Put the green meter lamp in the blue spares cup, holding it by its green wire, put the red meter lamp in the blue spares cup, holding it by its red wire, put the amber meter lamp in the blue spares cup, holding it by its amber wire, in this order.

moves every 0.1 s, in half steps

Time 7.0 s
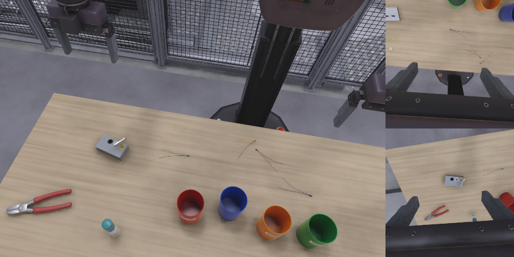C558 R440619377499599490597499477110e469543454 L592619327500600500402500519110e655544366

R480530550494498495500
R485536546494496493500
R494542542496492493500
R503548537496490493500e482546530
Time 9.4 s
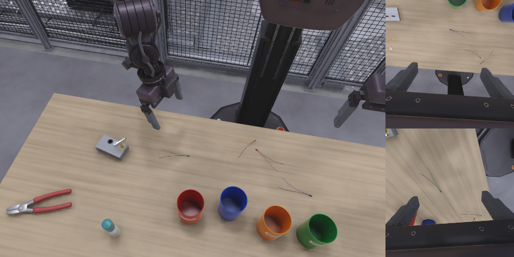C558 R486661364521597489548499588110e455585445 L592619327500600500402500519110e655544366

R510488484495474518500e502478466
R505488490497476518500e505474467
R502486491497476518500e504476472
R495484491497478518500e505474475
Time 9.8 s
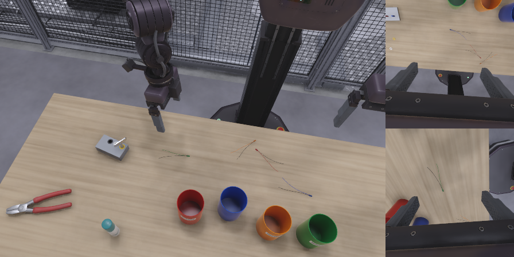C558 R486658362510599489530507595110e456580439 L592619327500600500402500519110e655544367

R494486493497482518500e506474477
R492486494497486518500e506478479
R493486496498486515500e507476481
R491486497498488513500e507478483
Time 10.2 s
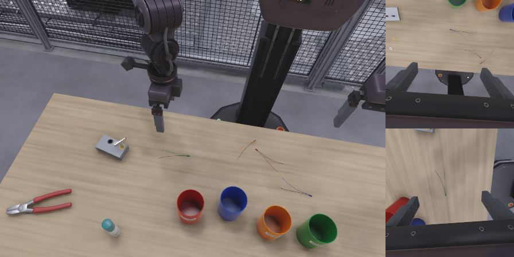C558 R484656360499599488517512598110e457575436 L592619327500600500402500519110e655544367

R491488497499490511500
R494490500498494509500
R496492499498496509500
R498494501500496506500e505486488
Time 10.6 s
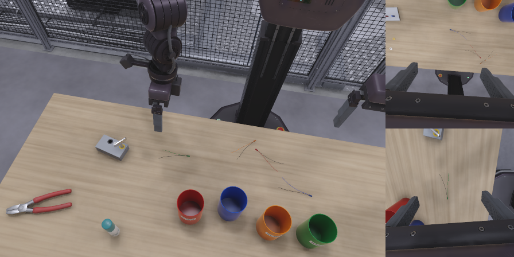C558 R482654359493599487512514598110e457573435 L592619327500600500402500519110e655544366

R501496502
hold
hold
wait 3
R505496503
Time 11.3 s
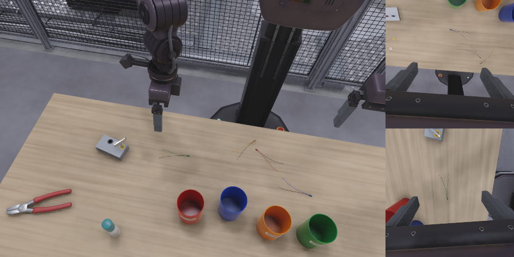C558 R482654359493599487511514598110e458571434 L592619327500600500402500519110e655544366

hold
R503496503
hold
hold
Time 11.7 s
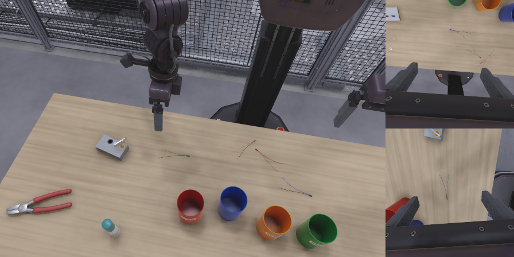C558 R482654359493599487511514598110e458571434 L592619327500600500402500519110e655544366

R500508500502500499460
R499522498502500499460
R498544492505500496460
R494564487507500496500
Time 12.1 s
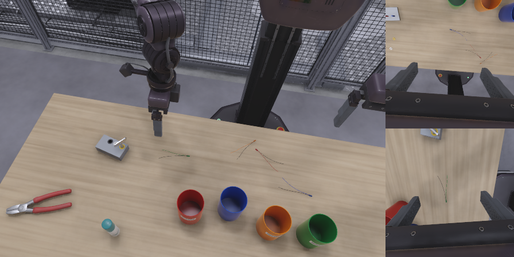C558 R481661358495599490511510599099e458572432 L592619327500600500402500519110e655544366

R493582485509500495460
R493588483509500495460
R493582483509500495460e514532448
R494570487507500496460e512540457
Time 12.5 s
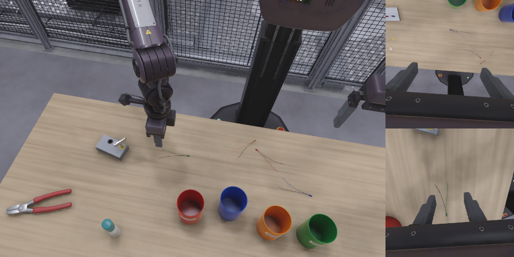C558 R479680354499600498511502599041e460577421 L592619326500600500402500519110e655544367

R498550492505500496465e508534470
R499528498e510518476
R502512499500500500500
R502500499
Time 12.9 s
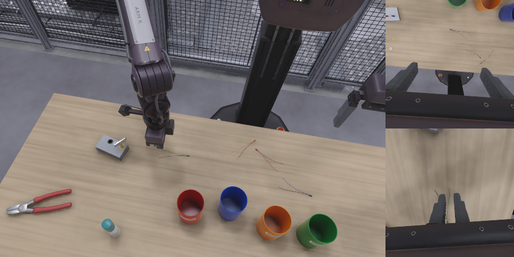C558 R478686353500600500511500599013e462581417 L592619327500600500402500519110e655544367

hold
hold
R501512502
R501524502
R502532501500498500500
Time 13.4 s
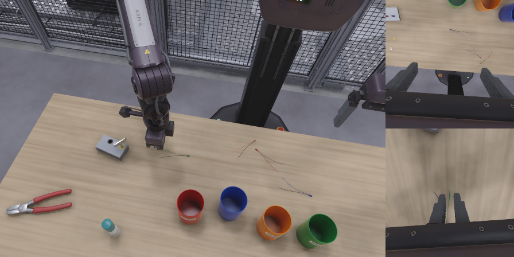C558 R478689353500600500512500599013e462583416 L592619327500600500402500519110e655544367

R502536501
R502530501
R502522501
R502514501
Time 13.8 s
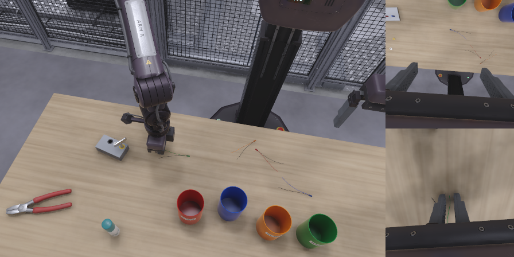C558 R478695353500600500511500599013e463585414 L592619327500600500402500519110e655544367

R501514502
hold
hold
hold
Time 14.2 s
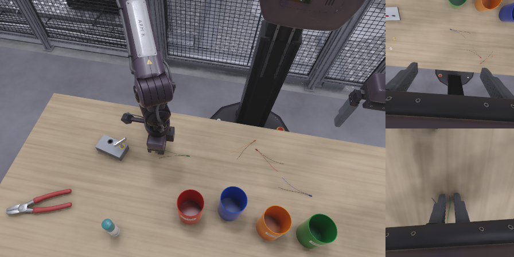C558 R478695353500600500511500599014e463585413 L593619327500600500402500519110e655544366

R501516504
R501514504500500500497
R501508504500500500496
R503504503
R502502501
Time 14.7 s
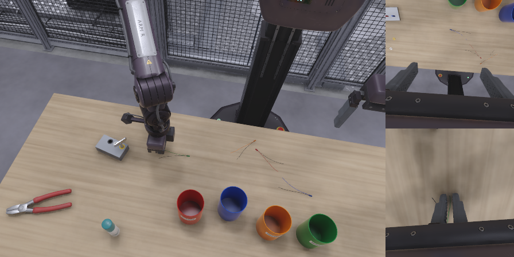C558 R478695352500600500511500599009e463585414 L592619326500600500402500519110e655544367

R503502503500500500497
hold
R501502504500500500497
hold
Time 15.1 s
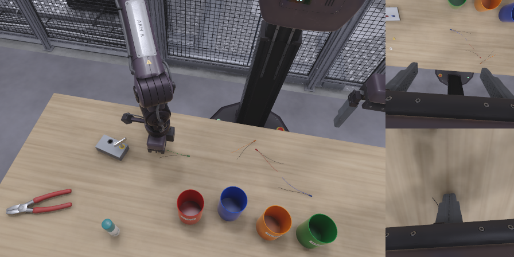C558 R478695353500600500511500599000e463585414 L592619327500600500402500519110e655544367

hold
R502492501
R507478496499498502500
R518454482493492506500
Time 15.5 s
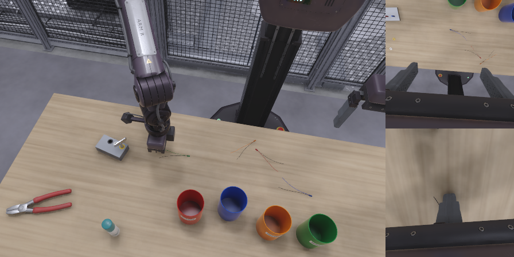C558 R479694352499600500510500600000e463585414 L592619326500600500402500519110e655544367

R529436470491486511500
R542426454489480518500e523462464
R552424438488474522500e533462448
R558424430487470525500e541466442
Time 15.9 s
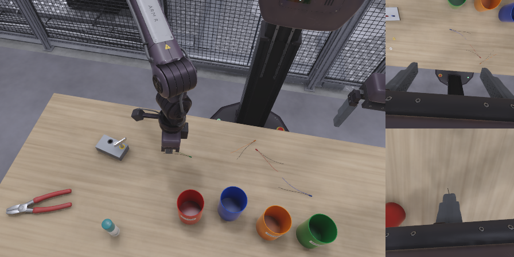C558 R485681344490599492497508600000e466577409 L592618327500600500402500519110e655544367

R560424430487470527500e552462436
R558424430488470529500e560460436
R558424430488470531500e570462435
R561424432491472532500e579464437
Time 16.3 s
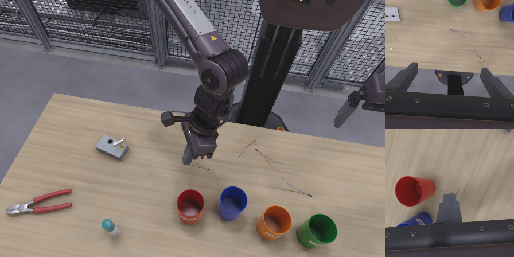C558 R500662326471593476469514594000e479568396 L592619327500600500402500519110e655544366

R561428432493472531500e587466441
R560440430493472533500
R558454430493474533500
R552470438495478531500
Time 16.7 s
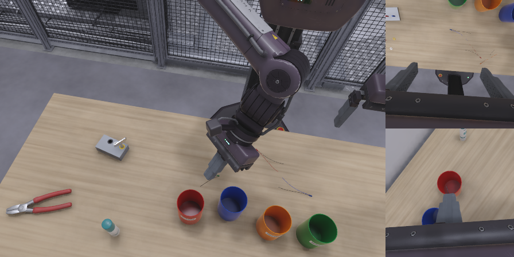C558 R513649310455582464447508584000e498562384 L593619327500600500402500519110e655544367

R543486449495482526500
R531494465498486520500
R517496480498492513500
R507498494
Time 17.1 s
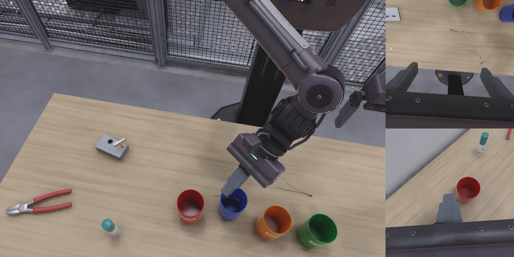C558 R521647301447573458438500578000e512564378 L593619326500600500402500519110e655544367

R500500500
hold
hold
hold
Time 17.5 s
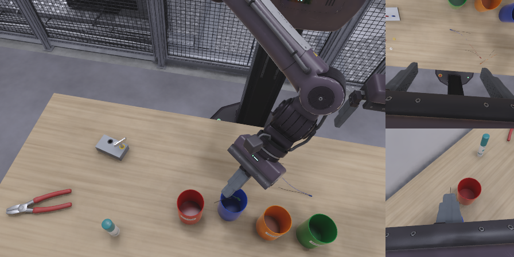C558 R521647300447573457438500578000e513564378 L593619327500600500402500519110e655544367

hold
R499498504
R497498505
R497498503
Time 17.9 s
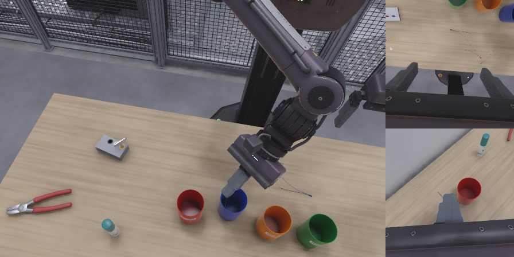C558 R520647301447573457438500578000e512564378 L593619327500600500402500519110e655544367

hold
R499500502
hold
hold
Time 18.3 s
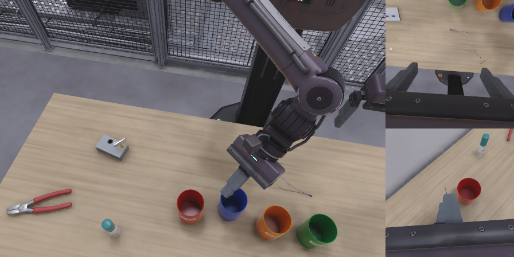C558 R520647300447573457438500578000e512564378 L593619327500600500402500519110e655544367

hold
hold
hold
hold
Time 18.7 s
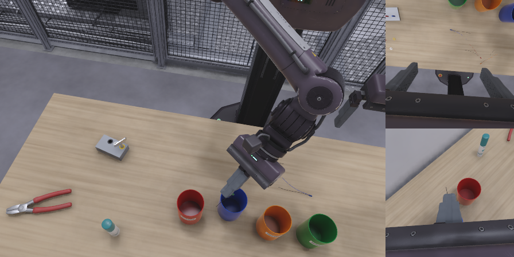C558 R520647300447573457438500578000e512564378 L593619327500600500402500519110e655544367

hold
hold
hold
hold
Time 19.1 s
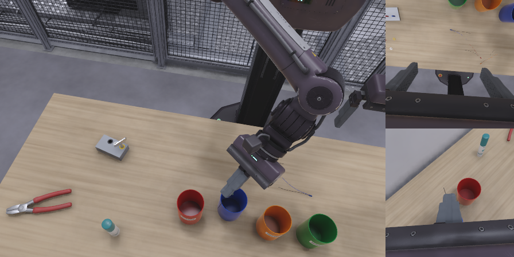C558 R520647300447573457438500578000e512564378 L593619327500600500402500519110e655544367

hold
hold
hold
hold
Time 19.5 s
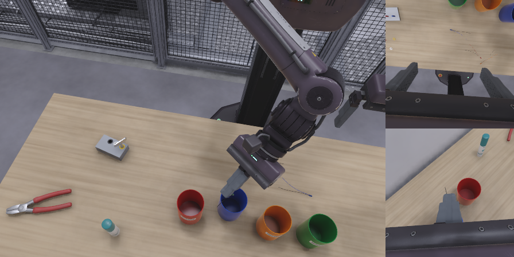C558 R520647300447573457438500578000e512564378 L593619327500600500402500519110e655544367

hold
hold
hold
hold
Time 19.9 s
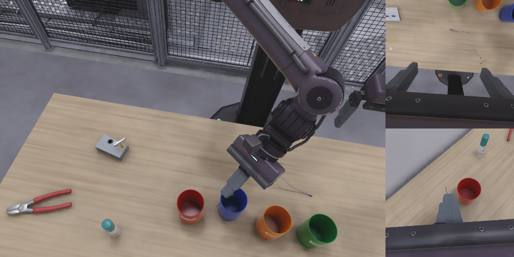C558 R520647300447573457438500578000e512564378 L593619327500600500402500519110e655544367

hold
hold
hold
hold
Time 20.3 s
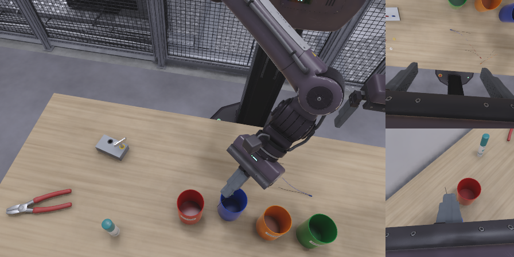C558 R520647300447573457438500578000e512564378 L593619327500600500402500519110e655544367

hold
hold
hold
hold
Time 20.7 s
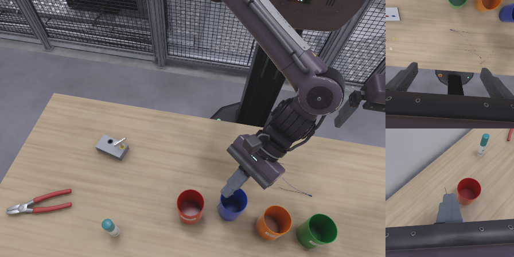C558 R520647300447573457438500578000e512564378 L593619327500600500402500519110e655544367

hold
R502506501
R506518500
R509536502
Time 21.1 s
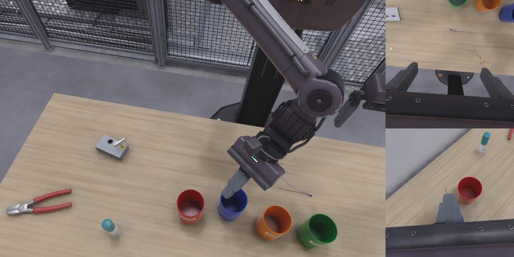C558 R521649300447573458438500578000e513565377 L593619327500600500402500519110e655544367

R511554503
R514568506
R516576512
R517568516e526540488
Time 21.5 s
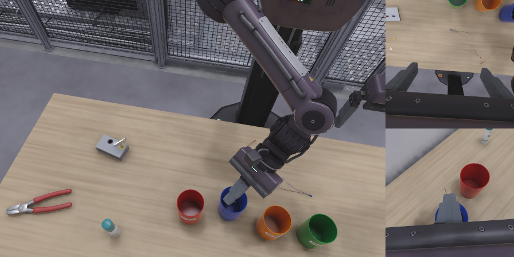C558 R524664301446573458438500578000e517574375 L593619326500600500402500519110e655544367

R517552516
R512534511
R507522508
R504508505
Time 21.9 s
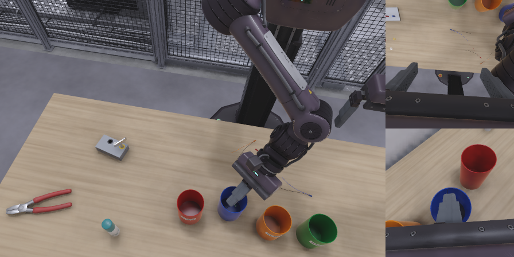C558 R527673303447573457438500578000e520579373 L593619327500600500402500519110e655544366

hold
hold
hold
hold
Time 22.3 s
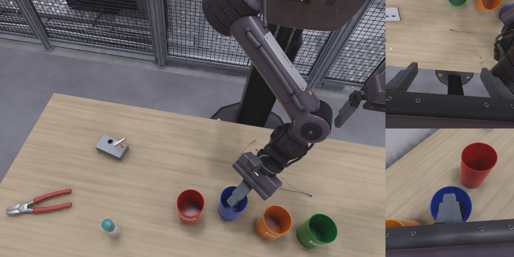C558 R527673303447573457438500578000e520579373 L593619327500600500402500519110e655544366

hold
hold
hold
hold
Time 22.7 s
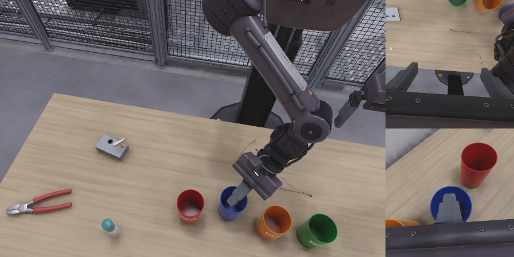C558 R527673303447573457438500578000e520579373 L593619327500600500402500519110e655544366

hold
hold
R499500502500500500514
hold
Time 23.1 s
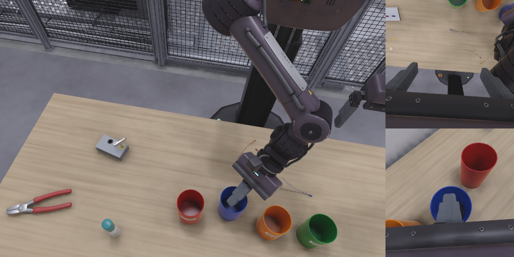C558 R527673303447573457438500578000e520579373 L593619327500600500402500519110e655544367

R499498504
hold
hold
hold
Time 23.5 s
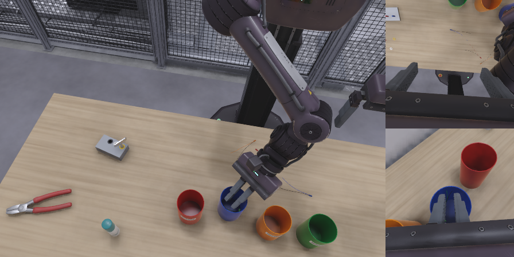C558 R527673303447573457438500578014e520579373 L593619327500600500402500519110e655544367

hold
hold
hold
hold
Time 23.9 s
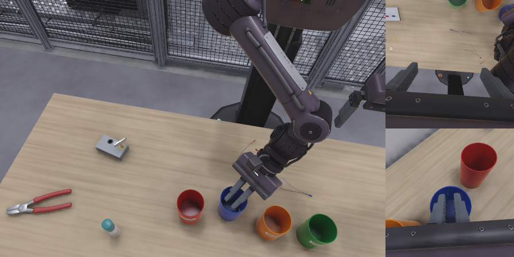C558 R527673303447573458438500578014e520579373 L593619327500600500402500519110e655544367

R502484506501500498500 L513484502e502490508
R504470507 L531468499e509474522
R507462508501500498500 L548450494e512456540
R507464508501500498500 L560436492e508444554
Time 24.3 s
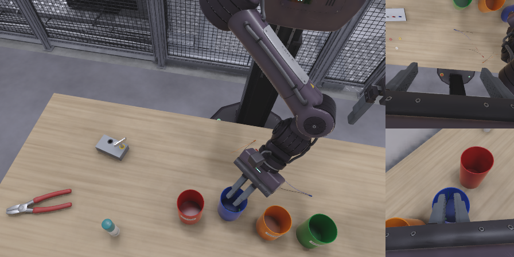C558 R528668304448574458437500578014e518576374 L599613325500600500402500519110e658538372

R504466507501500498500 L564430491e501442560
R504474507 L562434492e492448557
R501484504502500499500 L550446493e489466541
L536462493e489482520
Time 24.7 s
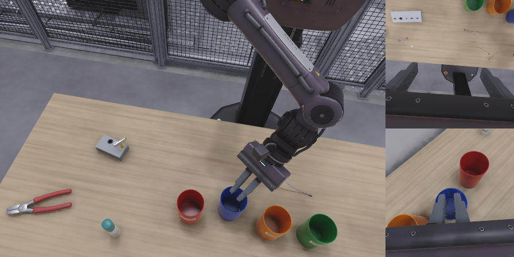C558 R529662305449576459437500578014e517572375 L612599323500600500402500519110e659527385

R498498501 L518480497
hold
hold
hold
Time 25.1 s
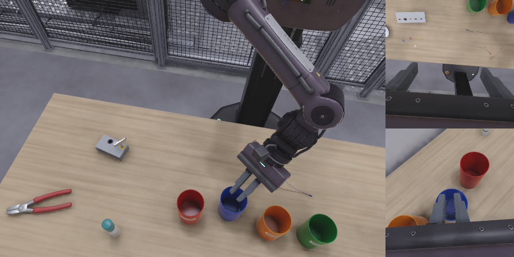C558 R529662304449576459437500578014e517572375 L615596322500600500402500519110e659526386

hold
hold
L499498504
L498498507
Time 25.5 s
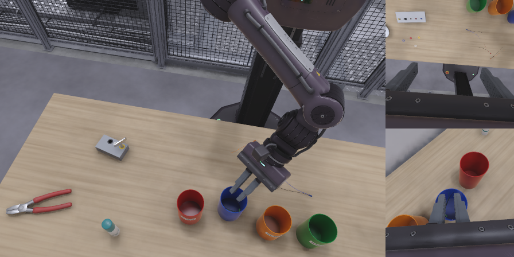C558 R529662305449576459437500578014e517572375 L615596323500600500402500519110e659526386

hold
hold
hold
R505502509498504494500
R515508514496512487500
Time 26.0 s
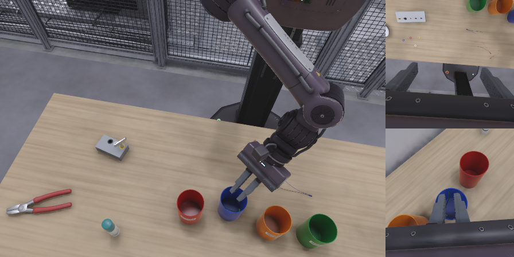C558 R529663305450576460438501579014e517572375 L615596323500600500402500519110e659526386

R526514524495524476500
R539522534495534468500e499512498
R550528541493544462500e504506499
R558530545494550458500e499512498
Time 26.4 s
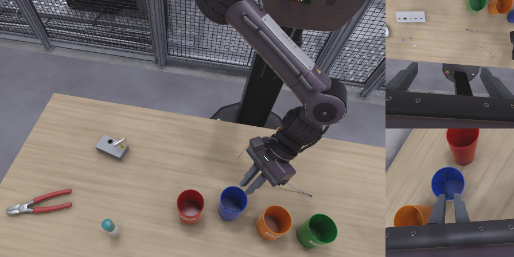C558 R538668311459585467462516591014e516574375 L615596323500600500402500519110e659526386

R560532547496554457500e498514499
R558534547499556461500e499524496
R558534547503558461500e495530497
R556534548506560463500e498522499 L499500502
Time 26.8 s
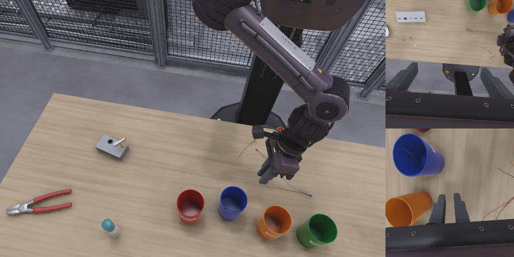C558 R551675321475595481510522597014e515578374 L615596323500600500402500519110e659526386

R558532547507560467500e501520498
R558530547510560470500e501522498
R553530543511556474500e499532498
R544526537510548478500e496534499
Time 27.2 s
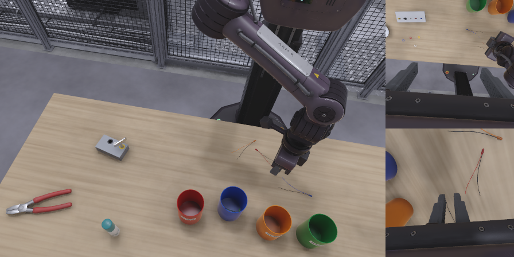C558 R564683331492600495555509583014e514583374 L615596323500600500402500519110e659526386

R529516527508534485500e496526499
R518508518505518490500
R507504508503508495500
hold
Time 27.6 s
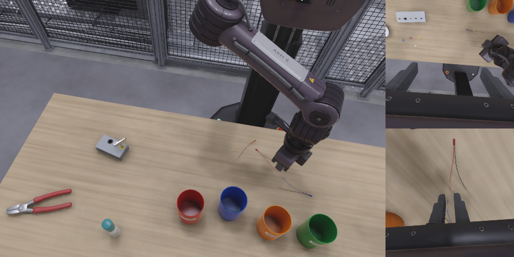C558 R569685335500600500569500572014e513587374 L615596323500600500402500519110e659526386

R499498502
hold
R499500502
R499510502
R499524504500498500500
